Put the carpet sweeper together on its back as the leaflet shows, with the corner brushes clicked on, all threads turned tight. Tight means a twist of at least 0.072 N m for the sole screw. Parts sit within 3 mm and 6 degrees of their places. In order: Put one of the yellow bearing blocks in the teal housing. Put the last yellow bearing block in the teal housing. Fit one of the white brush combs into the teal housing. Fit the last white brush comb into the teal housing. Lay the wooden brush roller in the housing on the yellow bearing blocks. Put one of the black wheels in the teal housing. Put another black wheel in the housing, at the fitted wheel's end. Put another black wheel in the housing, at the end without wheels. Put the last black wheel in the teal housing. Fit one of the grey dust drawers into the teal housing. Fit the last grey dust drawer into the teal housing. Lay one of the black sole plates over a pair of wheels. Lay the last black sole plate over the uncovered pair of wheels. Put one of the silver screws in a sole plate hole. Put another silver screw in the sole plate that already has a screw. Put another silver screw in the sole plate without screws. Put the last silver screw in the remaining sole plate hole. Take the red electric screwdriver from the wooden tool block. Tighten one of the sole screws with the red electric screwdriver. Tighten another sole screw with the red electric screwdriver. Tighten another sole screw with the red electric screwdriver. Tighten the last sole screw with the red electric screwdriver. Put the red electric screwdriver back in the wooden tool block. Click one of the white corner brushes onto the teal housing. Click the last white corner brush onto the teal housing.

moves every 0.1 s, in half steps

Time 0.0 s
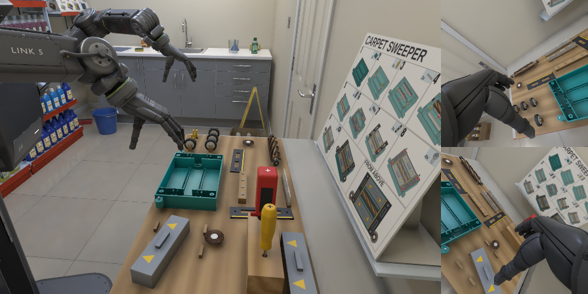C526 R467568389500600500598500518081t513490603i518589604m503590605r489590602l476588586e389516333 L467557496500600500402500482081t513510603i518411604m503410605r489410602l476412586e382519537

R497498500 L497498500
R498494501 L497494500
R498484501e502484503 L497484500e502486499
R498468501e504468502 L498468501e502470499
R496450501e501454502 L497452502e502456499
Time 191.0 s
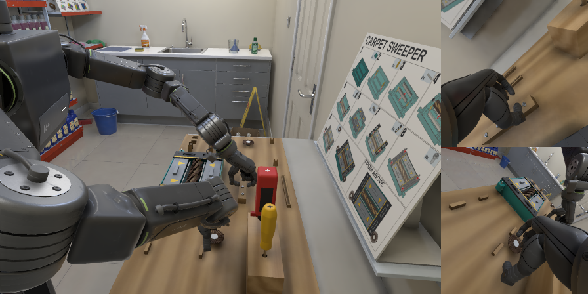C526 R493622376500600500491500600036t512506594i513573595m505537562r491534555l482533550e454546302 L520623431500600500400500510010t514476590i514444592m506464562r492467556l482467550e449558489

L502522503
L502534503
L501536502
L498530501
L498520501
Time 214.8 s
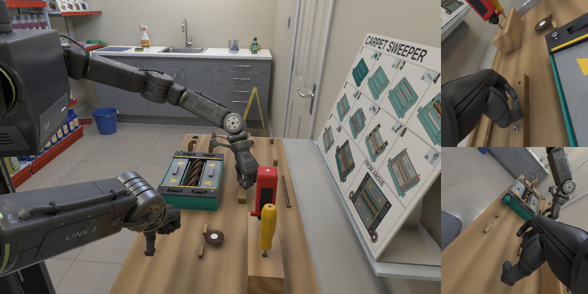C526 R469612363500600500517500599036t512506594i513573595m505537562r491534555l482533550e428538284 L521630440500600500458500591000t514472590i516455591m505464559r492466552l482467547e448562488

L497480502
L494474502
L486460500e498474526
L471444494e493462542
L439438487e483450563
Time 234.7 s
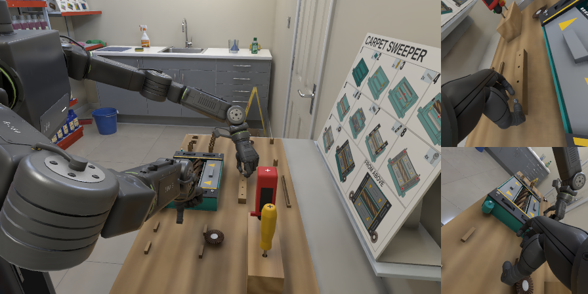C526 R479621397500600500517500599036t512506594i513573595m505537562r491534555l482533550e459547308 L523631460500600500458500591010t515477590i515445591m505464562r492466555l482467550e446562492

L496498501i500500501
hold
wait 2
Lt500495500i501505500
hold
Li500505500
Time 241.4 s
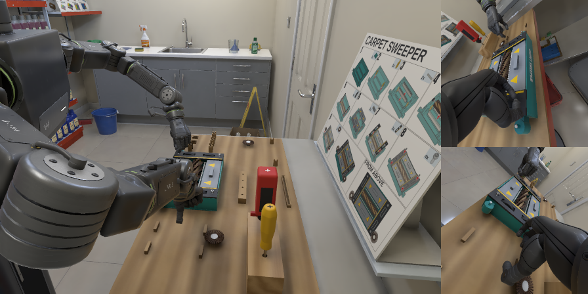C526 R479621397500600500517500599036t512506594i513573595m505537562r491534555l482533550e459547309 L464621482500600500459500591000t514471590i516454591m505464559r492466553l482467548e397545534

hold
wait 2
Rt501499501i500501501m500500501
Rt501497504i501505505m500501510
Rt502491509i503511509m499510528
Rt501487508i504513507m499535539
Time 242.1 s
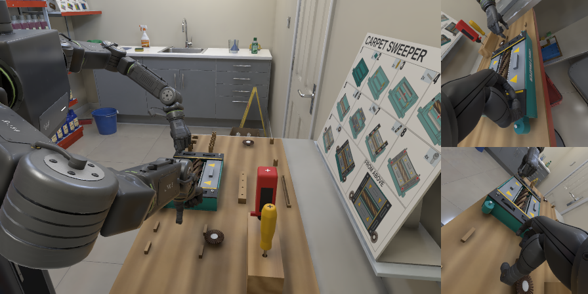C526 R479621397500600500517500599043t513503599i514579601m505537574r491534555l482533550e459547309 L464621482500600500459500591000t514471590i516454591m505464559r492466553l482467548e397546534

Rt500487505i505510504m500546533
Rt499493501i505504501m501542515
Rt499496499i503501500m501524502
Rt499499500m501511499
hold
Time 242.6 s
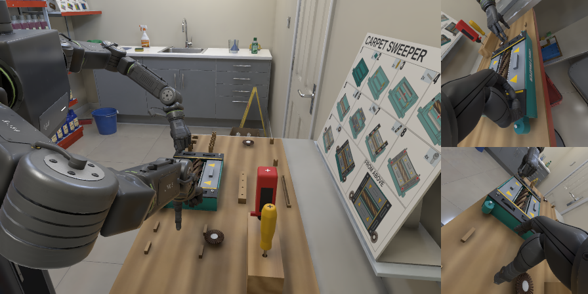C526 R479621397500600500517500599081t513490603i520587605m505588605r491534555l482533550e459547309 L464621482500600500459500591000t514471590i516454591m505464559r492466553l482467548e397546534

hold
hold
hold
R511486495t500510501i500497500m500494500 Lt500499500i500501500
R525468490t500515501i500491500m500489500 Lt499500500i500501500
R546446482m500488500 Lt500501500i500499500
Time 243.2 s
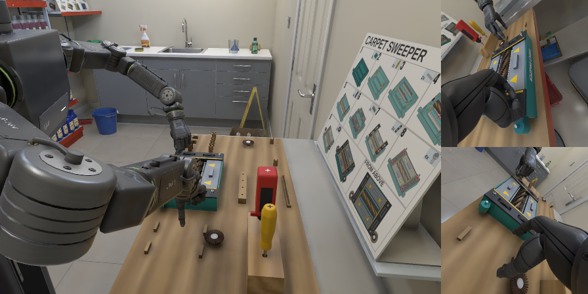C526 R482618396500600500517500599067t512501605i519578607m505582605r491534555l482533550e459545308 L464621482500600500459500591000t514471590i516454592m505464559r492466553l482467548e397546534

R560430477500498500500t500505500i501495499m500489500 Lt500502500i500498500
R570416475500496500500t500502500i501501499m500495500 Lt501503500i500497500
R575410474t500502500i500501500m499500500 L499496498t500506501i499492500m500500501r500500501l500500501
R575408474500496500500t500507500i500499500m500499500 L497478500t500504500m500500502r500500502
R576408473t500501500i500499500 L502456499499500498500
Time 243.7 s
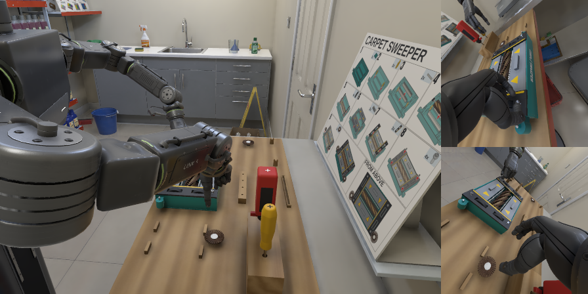C526 R498600390500600500514500599056t512507604i520576606m505575605r491534555l482533550e459538306 L464619482500600500459500591009t514476591i515446592m505464561r492466554l482467549e397545534

R576408473500496500500t500503500e511470509 L523442498488502494500m500500502r500500502l500500501
R575408471t500497500i500498500m500499500e513470515 L551446496475506488500e522496497
R576408473500496500500e514468520 L575480496462510485500
R579408473 L589516494457512481500
R579412473500496500500 L575532496462510485500
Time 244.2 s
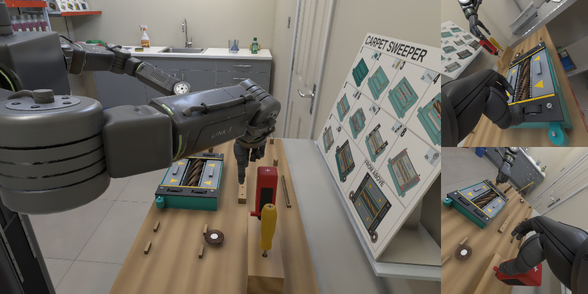C526 R515579384500600500512500599056t512505604i520574606m505574605r491534555l482533550e461531309 L478614481508597477466524591010t514477590i515445592m505464562r492466555l482467549e402548533

R575418474 L554528496472506488500l501500501
R560446477 L528516498484502492500
R543472482499498498500
R524492488
hold
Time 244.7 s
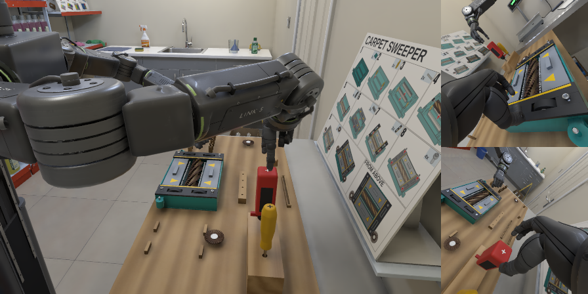C526 R527571380499600500510500600056t512505604i520574606m505574605r491534555l482533550e465529316 L484617480512594468468534588010t514477590i515445592m505464562r492466555l483467550e407554530

hold
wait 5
R498498497
hold
hold
hold
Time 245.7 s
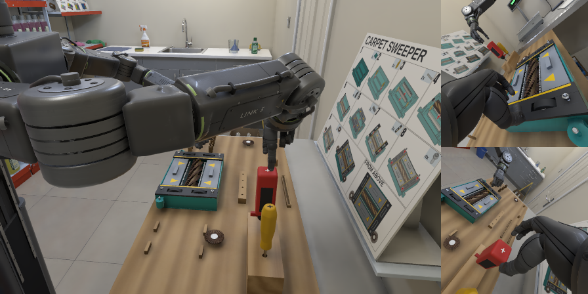C526 R527571380500600500510500600056t512505604i520574606m505574605r491534555l482533550e465529316 L484617480512594468468534588010t514477590i515445592m505464562r492466555l483467550e407554530

R497516502 Lt500497500i500503500
R495534506500500497500 Lt500495500i500505500
R495552506
R497558502 Li500505500
R497550500 Li500505500
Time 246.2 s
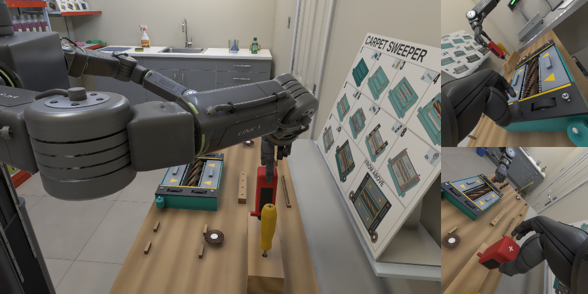C526 R527580381501600500510500600056t512505604i520574606m505574605r491534555l482533550e466532316 L484617480512594468468534588002t514472590i515451592m505464562r492466555l483467550e407554530

R497536500 Lt500499500i500505500
R496520498 Lt500498500i501505500
Lt500496500i501505499
Lt500496500
Lt500496500
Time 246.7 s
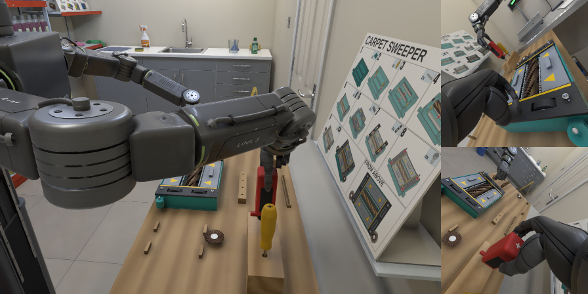C526 R527583381501600500510500600056t512505604i520574606m505574605r491534555l482533550e466535316 L484617480512594468468534588000t514468591i516457591m506464562r492466555l483467550e407554530

Lt500496500
Rt500503500i500499500m500497500 Lt500495500
Rt500505500i500497500m500495500 Lt500498499i500502499r500500499l500500499
Rm500495500 Lm500500498r500500498l500500498
Rt500505500i500497500m500495500 Lt501499498
Rt500504500i500496500m500495500 Li501503499m500500498r500500498
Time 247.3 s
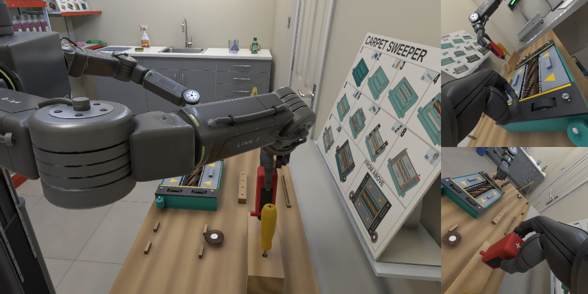C526 R527583381501600500510500600046t512511604i520571606m505568605r491534555l482533550e466535316 L484617480512594468468534588000t514467591i516457592m506464561r492466554l482467549e407554530

Rt500504500m500495500 Lm500500498l500499499
Rt500504500i500496500m500495500
Rt500504500i500495500m500495500
Rt500499500i500495500m500500499 Ll500500499
Ri500494500 Lr499500499
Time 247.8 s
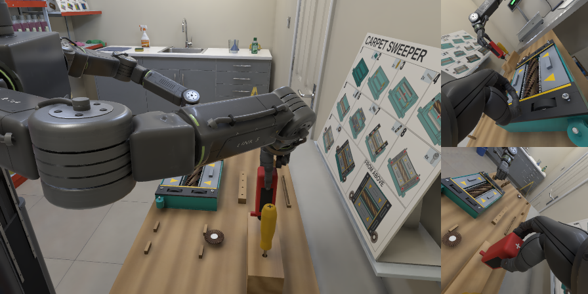C526 R527583381501600500510500600040t512511605i520564606m505565605r491534555l482533550e466535316 L484617480512594468468534588000t514467591i517458592m506464559r492466553l482466547e407554530

Ri500496500m500501500
Rt501518497i499492498m500491498r500500499
Rt503535490i498486496m500483495r500500497l500500498
Rt505545481i498479493m499479492
Rt505543482
Rt505543482i498477493m499478492r500500498l501500498
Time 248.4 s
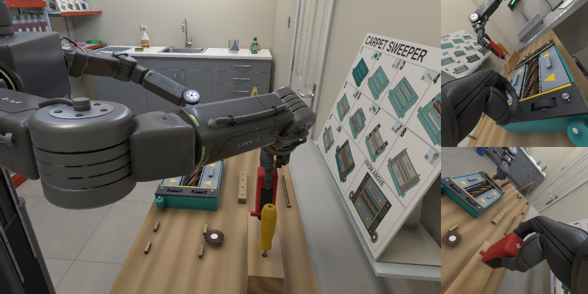C526 R527583381501600500510500600036t512515604i520563605m505563605r492534553l482533548e466535316 L484617480512594468468534588000t514467591i517458592m506464559r491466552l482467547e407554530

Rr500500498
Rr500500498l501500498
hold
Rt505543481m499478491r500500498l500500498
R497494500
R497478500 Li500501499
R497454500r500501498l500501499
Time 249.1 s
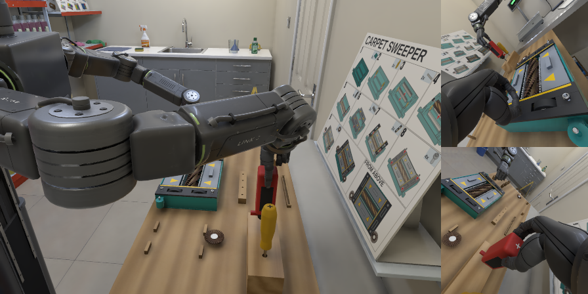C526 R527583381501600500510500600035t512514604i520562605m504562605r492534549l482533544e466534316 L484617480512594468468534588000t514467591i517458592m506464559r491466552l482467547e407554530

R497420500e501462504
R497394500e500452507
R496376501e501446512
R492372506500504500500e499446513 Li500502499
R477382523500510500500e498448511
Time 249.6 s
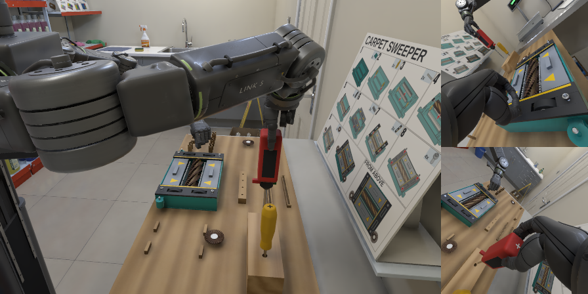C526 R526558381501600500511500599035t512514604i520562605m504562605r492535548l482534544e465525316 L484617480512594468468534588000t514467590i516457592m506464559r491466552l482467547e407554530

R462400547500518500500e493448507 L497500500
R443438572500526500500 L496510498
R430478589501532502500 L496522498500502500500
R423508596501534502500 L497526500
R422524597503534500500 L500522500
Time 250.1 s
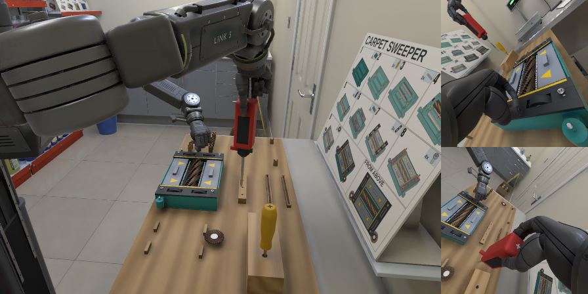C526 R514550399501600499532501595035t512514604i520562605m504562605r492535548l482534544e464516317 L484621480511594468469534589000t514467590i516458591m506464559r491466552l482467547e408556529

R423530596503536500500e505468528 L500518500
R423536596503536500500e510462542 L499514498
R427548591503532500500e514464554 L496510498
R435560581503528500500e519480558 L496510498t500499499
R453566555501520502500e519498548
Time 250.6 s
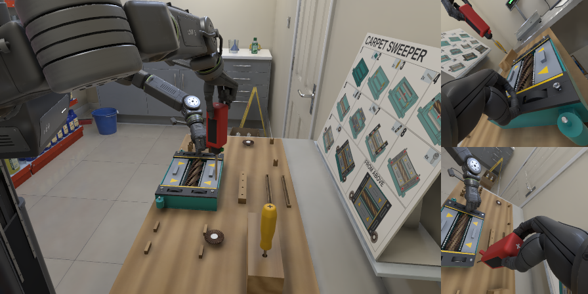C526 R498561419501600500555500584035t512514604i520562605m504562605r492535548l482534544e466509326 L484623480512594468469534589000t514466589i516457592m506464559r491466552l482467547e409557528

R473562531501512502500e516510533 L499510498i500502499
R489542513
hold
Li501502499
hold
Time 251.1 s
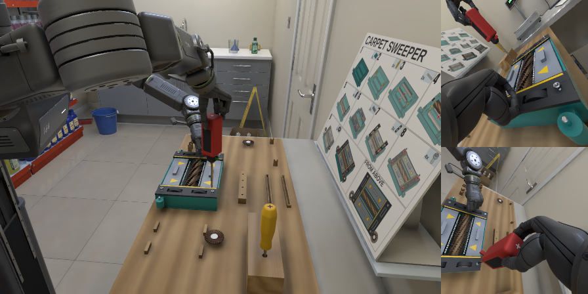C526 R496568422500600500558500582035t512514604i520562605m504562605r492535548l482534544e468510330 L484623480511594469469533589000t514466589i516457592m506464559r491466552l482467547e409557528

hold
L498508497498500501500i500501499
hold
R502498499
hold
hold
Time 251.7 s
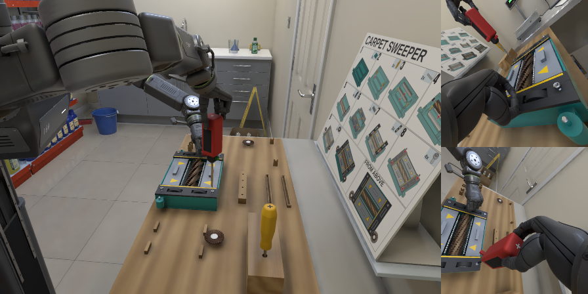C526 R497568422500600500558500582035t512514604i520562605m504562605r492535548l482534544e468510330 L484623480511594469469533589000t514465589i517457591m506464559r491466552l482467547e409557528

hold
R500504497
R500512497
R499516496
R499514498t504543481r500501499l500501499
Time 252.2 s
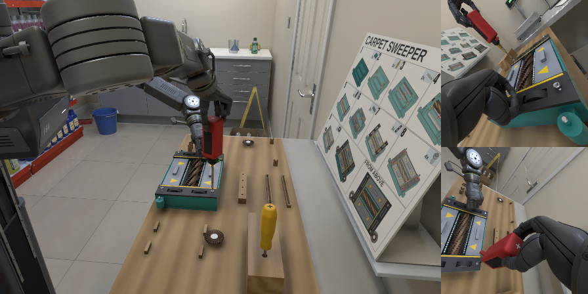C526 R497570422500600500558500582035t512514604i520562605m504562605r492535548l482534544e468511330 L484623480511594469469533589000t514465589i517457591m506464559r491466552l482467547e409557528

R499508498
hold
hold
R499504498
R499508498
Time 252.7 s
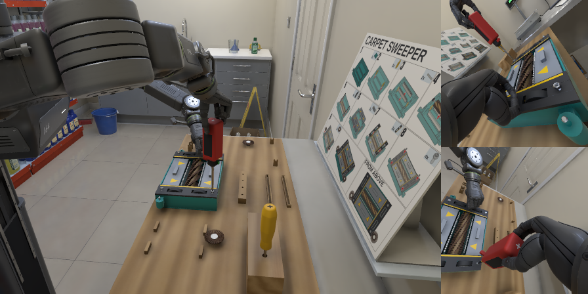C526 R497571422500600500558500582035t512514604i520562605m504562605r492535547l482535543e468512330 L484623480511594469469533589000t514465589i517457591m506464559r491466552l482467547e409557528

R499512498
R499514498 Lt501501500
hold
hold
L499508498
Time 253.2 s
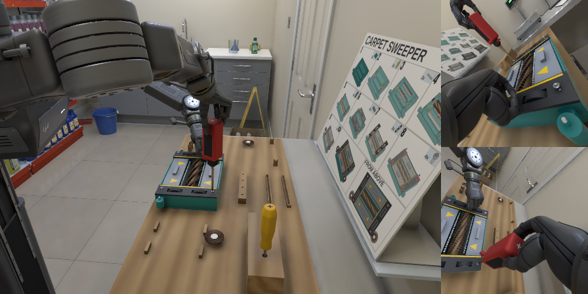C526 R497571422500600501558499582035t511514604i520562605m504563605r492535547l482535543e469512330 L484623480511594468469533589000t514466589i517457591m506464559r491466552l482467547e409558528

hold
hold
hold
hold
hold
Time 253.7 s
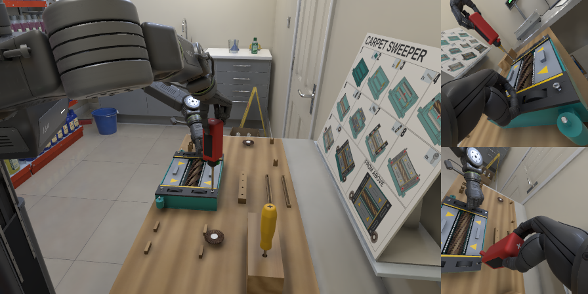C526 R497571422500600501558499582035t511514604i520562605m504563605r492535547l482535543e469512330 L484623480511594468469533589000t514466588i517457591m506464559r491466552l482467547e409558528

hold
hold
Li500502499
hold
Lt501500501
